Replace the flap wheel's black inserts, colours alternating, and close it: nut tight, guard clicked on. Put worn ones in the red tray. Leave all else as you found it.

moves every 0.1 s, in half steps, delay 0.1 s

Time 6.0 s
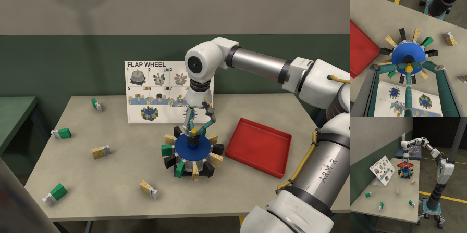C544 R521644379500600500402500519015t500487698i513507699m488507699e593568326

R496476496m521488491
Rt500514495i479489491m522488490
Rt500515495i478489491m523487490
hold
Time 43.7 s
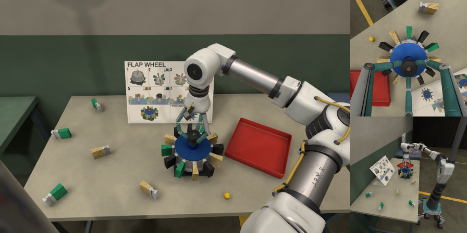C544 R521649379500600500446500584042t500473699i524513699m477514699e596590333

hold
hold
R494472498
R486450497500504500500
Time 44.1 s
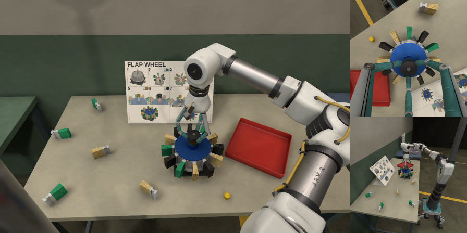C544 R521649379500600500446500584042t500473699i524513699m476514699e596590333

R453446490500522500500
R415462484500544500500
R389492480500560498500i477486492m525488491e436476545
R381522479500568498500e428484549
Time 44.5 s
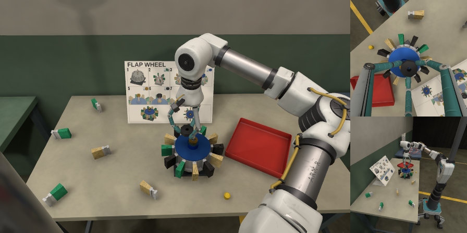C544 R512641377500600500461500592042t500473698i523514699m476514699e590586337

R383544477500572500500e430498547
R387556478500572502500t500518495i476486491e428506545
R393568478500572502500e431514543
R397574480500572502500e429520541
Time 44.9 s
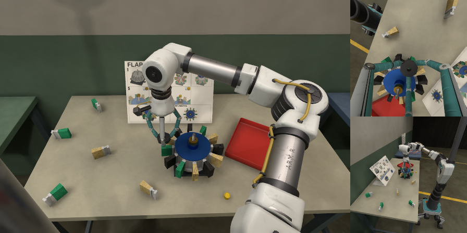C544 R491649374501600500505500600042t500473698i524514699m476514699e576583346

R407586481500572500500e431524537
R419594484502570500500i475485491m525487491
R441596488502558500500
R461594491502542502500
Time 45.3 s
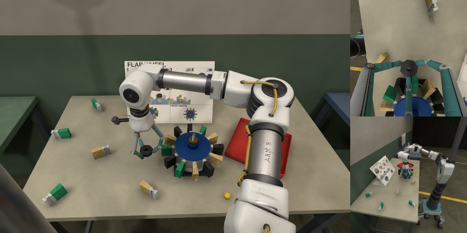C544 R475666371501600499547500588042t500473698i524514699m476514699e562587353

R480586495500524502500
R492580495
R498566498
R500552498
